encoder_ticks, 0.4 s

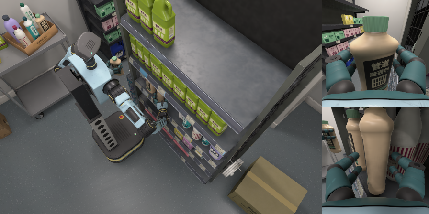R joints -2 77 -51 97 21 55 115, 387 -249 96, 53 85 -1, 85 -53 0, 68, tips 19 -42 130, 19 42 131, -19 42 131, -19 -42 131. L joints -44 31 -44 128 73 74 13, 287 198 135, 94 35 0, 35 -94 -1, 79, tips 19 48 131, 19 -47 131, -19 -47 131, -19 47 131. Torso joints 731. Base. Camera -176 -1018 1655, 28 39 -88, 77 -63 -3
2029,2921,1463,3148,2293,2677,3360,68,19,-42,130,19,42,131,-19,42,131,-19,-42,131,1542,2401,1546,3504,2880,2895,2197,79,19,48,131,19,-47,131,-19,-47,131,-19,47,131,731,0,0,2048

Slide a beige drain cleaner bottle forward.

1933,2982,1485,3130,2530,2727,3223,80,19,-49,130,19,48,131,-19,48,131,-19,-48,131,1541,2401,1546,3507,2880,2895,2195,64,20,21,128,18,-8,125,-20,-8,125,-20,10,125,731,0,0,2048
